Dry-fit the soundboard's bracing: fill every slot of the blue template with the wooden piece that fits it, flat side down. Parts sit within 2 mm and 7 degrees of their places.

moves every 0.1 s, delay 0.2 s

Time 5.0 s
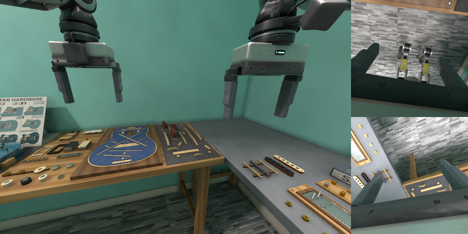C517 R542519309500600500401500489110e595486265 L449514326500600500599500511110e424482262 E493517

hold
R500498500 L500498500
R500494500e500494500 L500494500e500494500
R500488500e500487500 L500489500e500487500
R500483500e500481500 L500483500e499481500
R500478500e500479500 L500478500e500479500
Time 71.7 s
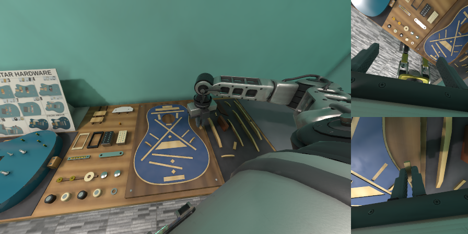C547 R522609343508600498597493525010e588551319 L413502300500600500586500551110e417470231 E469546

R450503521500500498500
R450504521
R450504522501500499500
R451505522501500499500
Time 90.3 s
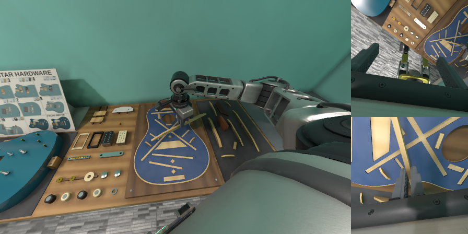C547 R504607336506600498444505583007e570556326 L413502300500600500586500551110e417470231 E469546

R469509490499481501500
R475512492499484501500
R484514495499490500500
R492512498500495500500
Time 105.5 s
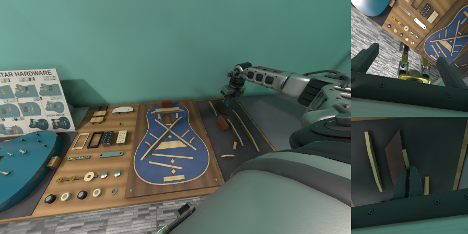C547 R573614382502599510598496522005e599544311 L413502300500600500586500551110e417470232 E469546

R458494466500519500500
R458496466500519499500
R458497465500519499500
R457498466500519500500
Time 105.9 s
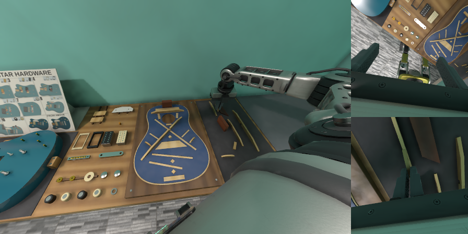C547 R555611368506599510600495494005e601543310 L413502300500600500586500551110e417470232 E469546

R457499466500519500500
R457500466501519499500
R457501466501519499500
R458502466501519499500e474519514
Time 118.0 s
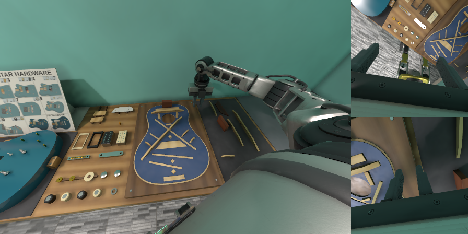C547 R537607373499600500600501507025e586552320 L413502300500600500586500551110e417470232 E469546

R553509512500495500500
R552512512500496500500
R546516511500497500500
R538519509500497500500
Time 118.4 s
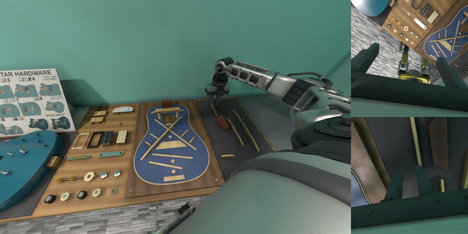C547 R559610378500600500599500513025e594548316 L413502300500600500586500551110e417470232 E469546

R525520506
R514518503500498499500
R505511501
hold
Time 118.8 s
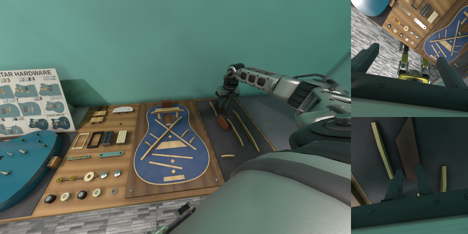C547 R571619381500600499599500517025e594549314 L413502300500600500586500551110e417470232 E469546

hold
hold
R500500500500500500521
hold
hold
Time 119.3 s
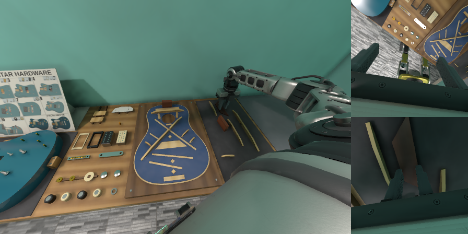C547 R571619381500600500599500517025e594550315 L413502300500600500586500551110e417470232 E469546

hold
R500501500
R500505500
R500507500
R500507500
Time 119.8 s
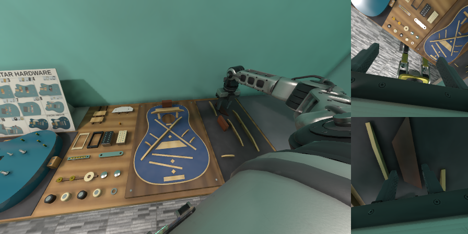C547 R571620381500600500599500517046e594550315 L413502300500600500586500551110e417470232 E469546

R500505500
hold
hold
hold
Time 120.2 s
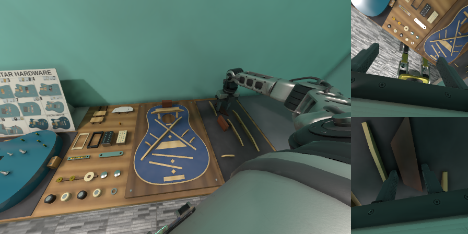C547 R571622381500600499599500517046e593551315 L413502300500600500586500551110e417470232 E469546

R500500500500500500460
R500500500500500500460
R500500500500500500460
hold
R500494500
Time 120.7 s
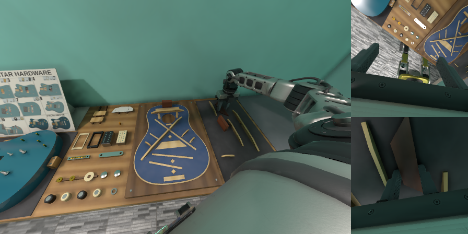C547 R571622381500600500599500517034e593551315 L413502300500600500586500551110e417470232 E469546

R500485500
R500474501
R500466500
R500464500
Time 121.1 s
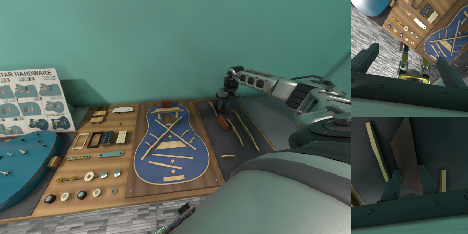C547 R571616381500600500599500517034e595549314 L413502300500600500586500551110e417470232 E469546

R500467500
R500476500
R500489499
hold
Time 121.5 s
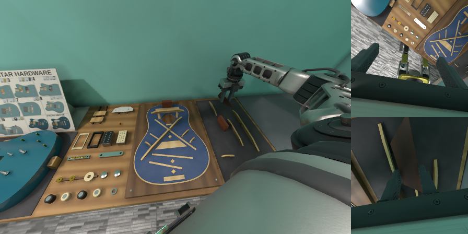C547 R571603381500600500599500517034e597544314 L413502300500600500586500551110e417470232 E469546

R500501500
hold
B496500500
B485500500
B471500500
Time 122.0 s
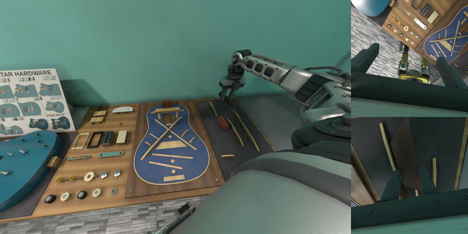C547 R571603381500600499599500517034e597544314 L413502300500600500586500551110e417470231 E469546

B457500500
R501499499501501501500 B447500500
B441500501
B441500501
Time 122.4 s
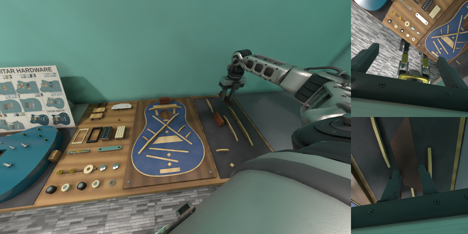C547 R571603381500600499599500517034e598544311 L413502300500600500586500551110e418470229 E469546

B446500500
R500500500 B456500500
B469500500
B484500500
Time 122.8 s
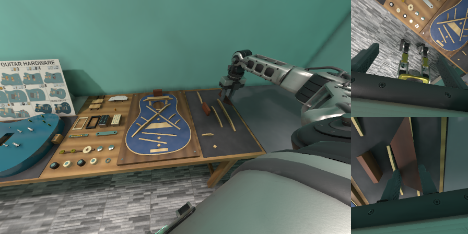C546 R571602381500600500599500516034e598544312 L413502300500600500586500551110e417470230 E469546

hold
hold
hold
hold
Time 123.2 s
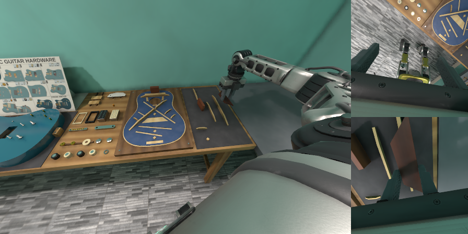C547 R571603381500600500599500516034e597544313 L413502300500600500586500551110e417470231 E469546

hold
hold
R498499500500501500500
R488496497500506500500
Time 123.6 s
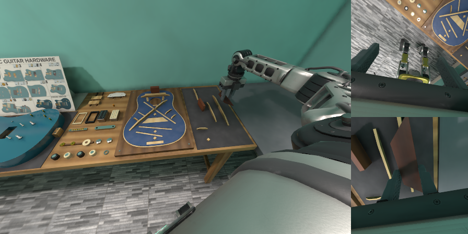C547 R571603381500600500599500516034e597544314 L413502300500600500586500551110e417470232 E469546

R475493494500511500500
R465493491500515500500
R461496490501518500500
R460498490501519500500
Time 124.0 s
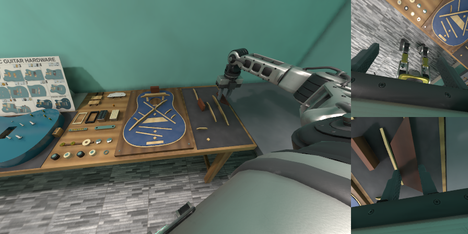C547 R562600379500600500600500502034e596545315 L413502300500600500586500551110e417470232 E469546

R459499491500519500500
R459500491500519500500
R459501490500519500500
R460502490501519500500
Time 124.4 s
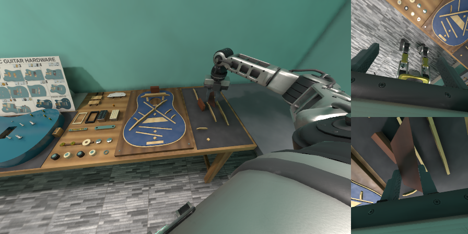C547 R545600375500600501597500475034e590548318 L413502300500600500586500551110e417470232 E469546

R460502490501519501500
R460503490500519501500
R459503490500519500500
R459504490500519500500
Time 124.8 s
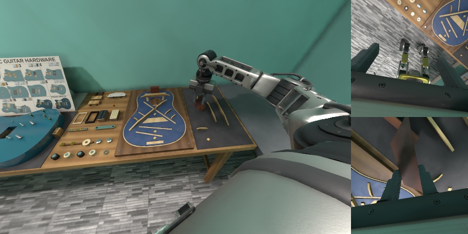C547 R526601370500600502584501446034e582553322 L413502300500600500586500551110e417470232 E469546

R459504490501519500500
R460504490501519501500
R460505490501519501500
R460506490501519500500
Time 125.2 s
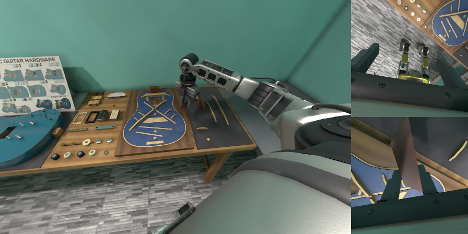C547 R510602367501600503569502427034e570558326 L413502300500600500586500551110e417470232 E469546

R459506490500519500500
R459507490500519501500
R460508490501519501500
R460510490501519500500
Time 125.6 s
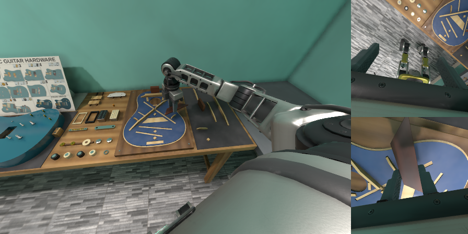C547 R493605362501600503546502411034e555562327 L413502300500600500586500551110e417470232 E469546

R460511490501518500500
R463514491501517501500
R469516492501515501500
R479516495501510501500
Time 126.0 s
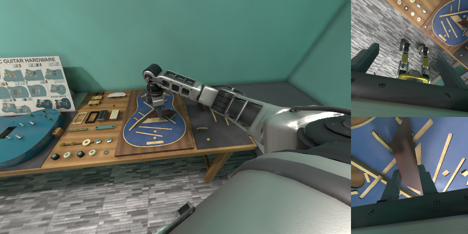C547 R475611358501600504517504402034e540565326 L413502300500600500586500551110e417470232 E469546

R488514497500505501500
R495509499500502500500
R499503500
hold
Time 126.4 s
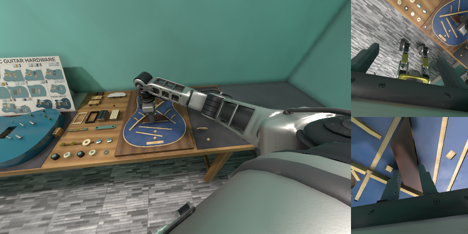C547 R470616357501600504510504401034e534567324 L413502300500600500586500551110e417470232 E469546

hold
R500502500
R500504499
R498504498499500500500
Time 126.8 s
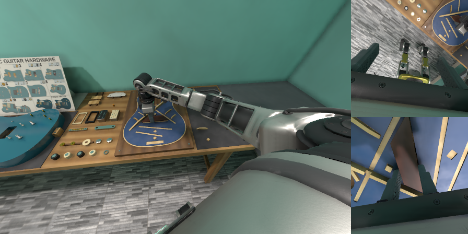C547 R470616357502600504510504401034e534567324 L413502300500600500586500551110e417470232 E469546

R497502498498500500500
R498501499497500500500
R499501500497500501500
R500501500498500501500
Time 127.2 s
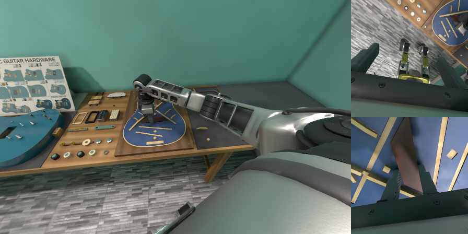C547 R469617356502600502510502401034e533567324 L413502300500600500586500551110e417470232 E469546

R501501500499500501500
hold
hold
hold
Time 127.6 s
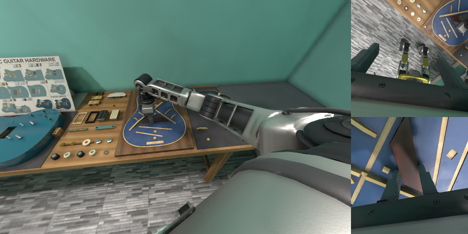C547 R469617356500600500511500401034e534567324 L413502300500600500586500551110e417470232 E469546

R500500500500500500510
R500500500500500500509
hold
hold
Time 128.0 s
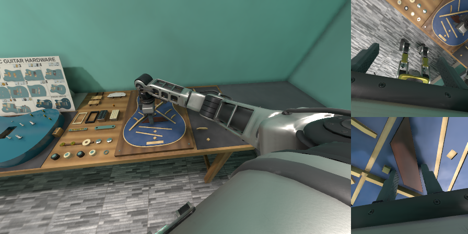C547 R469618356500600500511500401043e534567324 L413502300500600500586500551110e417470232 E469546

R502493501500499500500
R505481502500497500500
R515474505500493500500
R529477508500487500500
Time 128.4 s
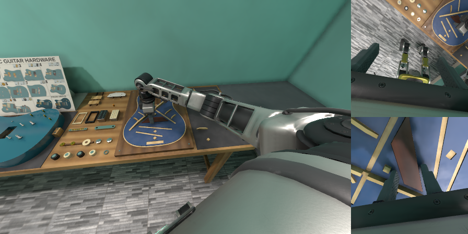C547 R470614357500600500512500401043e535566325 L413502300500600500586500551110e417470232 E469546

R539484511500483500500
R542489512500482500500
R542492512499482500500
R542494511499481500500
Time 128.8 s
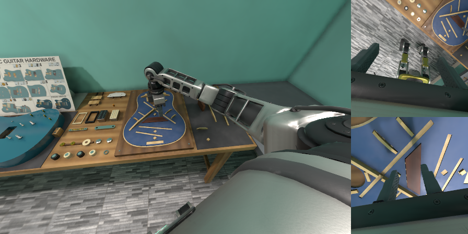C547 R485606361500600500534500406043e548563327 L413502300500600500586500551110e417470232 E469546

R542496511500481500500
R541497512500482500500
R541498512500482500500
R541499512500481500500
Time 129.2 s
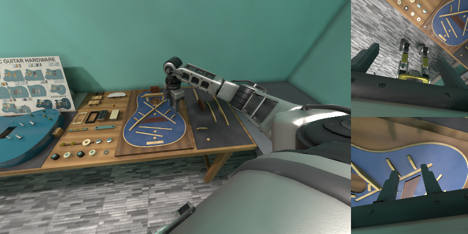C547 R505604366500600500561500421043e563560327 L413502300500600500586500551110e417470232 E469546

R541500512500481500500
R541500512500481500500
R542501511500482500500
R542502511500482500500
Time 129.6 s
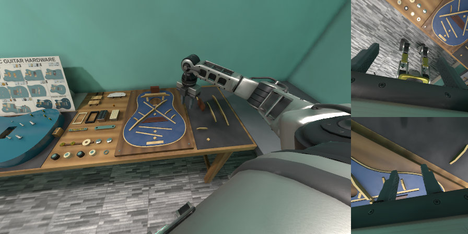C547 R520604371499600500578500438043e575556324 L413502300500600500586500551110e417470232 E469546

R542503512500481500500
R541503512500481500500
R541504512500481500500
R541506512501482500500
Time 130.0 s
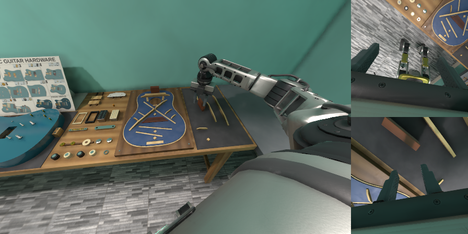C547 R538605375499600500592500461043e585552320 L413502300500600500586500551110e417470232 E469546

R541508511501482500500
R541509511500481499500
R540512512500482499500
R537516510500483500500
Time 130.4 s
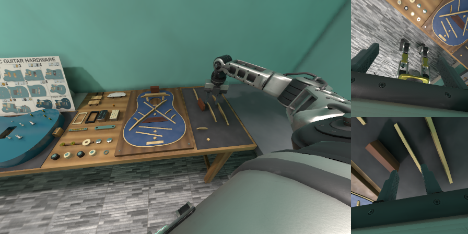C547 R558609381500600500600500491043e591549317 L413502300500600500586500551110e417470232 E469546

R530517508500486500500
R519517505500491500500
R508514503500496500500
R503507501
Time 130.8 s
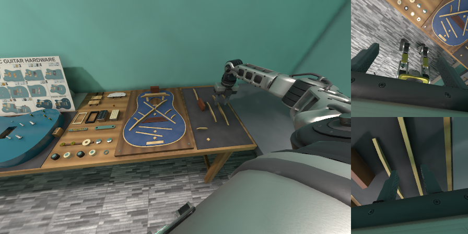C547 R569616384499600499600501508043e592550316 L413502300500600500586500551110e417470232 E469546

hold
hold
hold
hold
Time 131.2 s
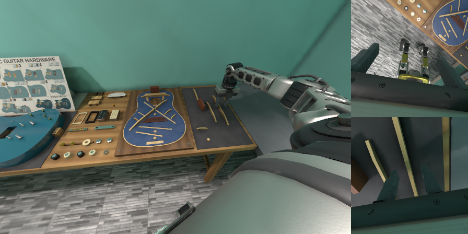C547 R569617384500600500600500508043e592550316 L413502300500600500586500551110e417470232 E469546

hold
R499500501
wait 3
R500503500500499500476
R500507500
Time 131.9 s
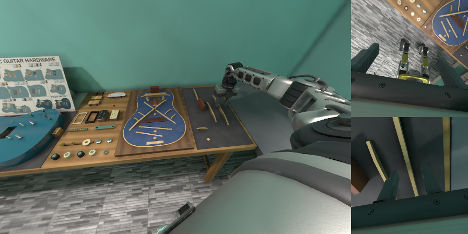C547 R569617384500600500600500508043e591550317 L413502300500600500586500551110e417470232 E469546

R500512499
R500513499
R500509500
hold
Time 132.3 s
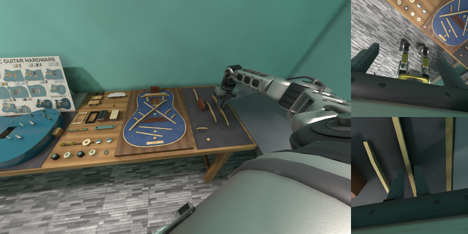C547 R569621384500600500600501509019e591552317 L413502300500600500586500551110e417470232 E469546

R500500500
hold
R500500500500500500481
R500500500
hold
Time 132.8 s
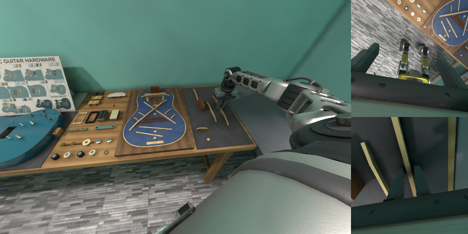C547 R569622384500600500600500509014e590552317 L413502300500600500586500551110e417470232 E469546

hold
R499497500
R494486499501499499500
R487474499501497499500
R473470497500494500500
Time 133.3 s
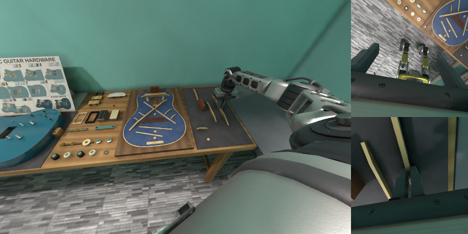C547 R569621384500600500600500509007e591551316 L413502300500600500586500551110e417470232 E469546

R459472495500491500500
R449478494500488499500
R447484493500487499500
R446489493500488499500
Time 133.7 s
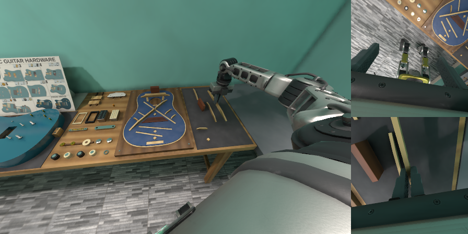C547 R555609382501600501598499519007e588550319 L413502300500600500586500551110e417470232 E469546

R445492494500488499500
R444495494500487499500
R444497493500487499500
R445498493500487499500
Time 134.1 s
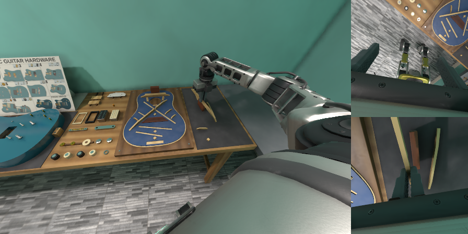C547 R532604380502600501593497537007e576553325 L413502300500600500586500551110e417470232 E469546

R445500493500487499500
R445502494500487499500
R445504494500487499500
R445506493500488499500
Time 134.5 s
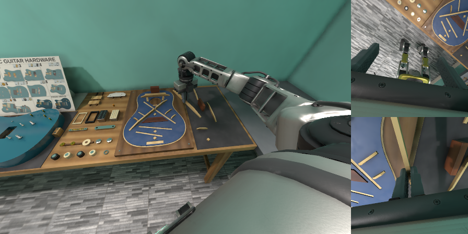C547 R508604377504600502584496554007e559554330 L413502300500600500586500551110e417470232 E469546

R446508494501488500500
R453510494501489500500
R462511495500491499500
R474512497500494499500
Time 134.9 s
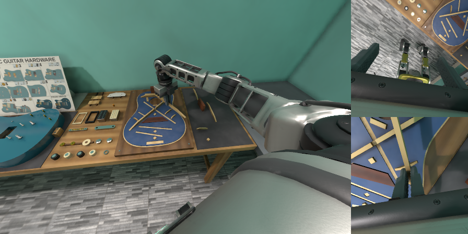C547 R485607375505600503572495569007e539554331 L413502300500600500586500551110e417470232 E469546

R484512499500497500500
R494508500
R499503500
hold
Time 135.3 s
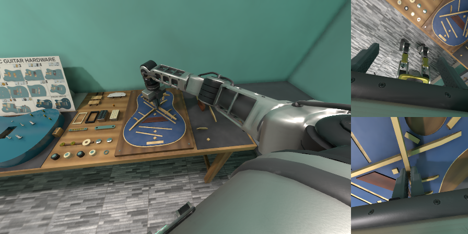C547 R476611373506600503567494574007e530555329 L413502300500600500586500551110e417470232 E469546

R500500500500499500500
hold
hold
R500504500
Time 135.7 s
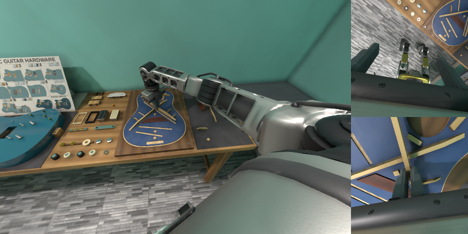C547 R475612373505600503566494575007e530555329 L413502300500600500586500551110e417470232 E469546

R500508500
R500508500
R500504500
R500502500
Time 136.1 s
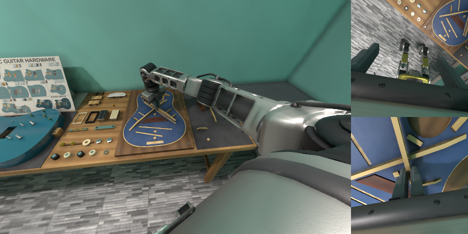C547 R475614373506600503566494575007e530555329 L413502300500600500586500551110e417470232 E469546

hold
hold
R501500499
R500501498500501501500
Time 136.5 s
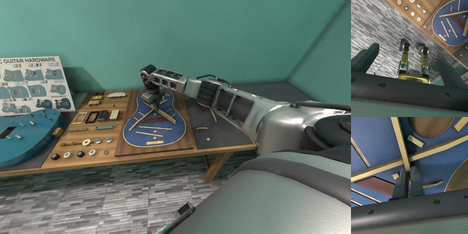C547 R475615373505600503566494575007e530556328 L413502300500600500586500551110e417470232 E469546

hold
R499501500
R500501501
R500500501500499500500
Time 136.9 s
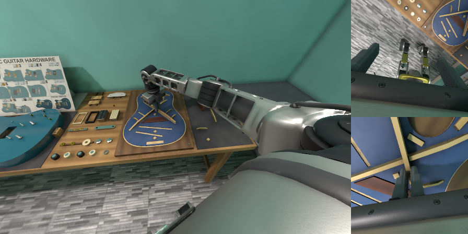C547 R475615373505600503567495574007e531556328 L413502300500600500586500551110e417470232 E469546

hold
R500500500
hold
hold
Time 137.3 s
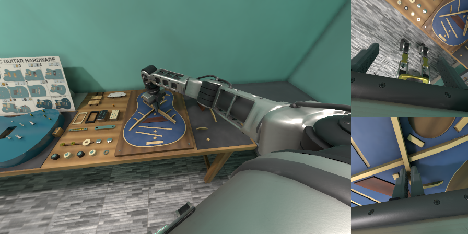C547 R475615373505600503566495575007e531556328 L413502300500600500586500551110e417470232 E469546

R500501500
R500502500
R500502500
R500501500500499500500
R500501500498499501500
R499502500496501503500
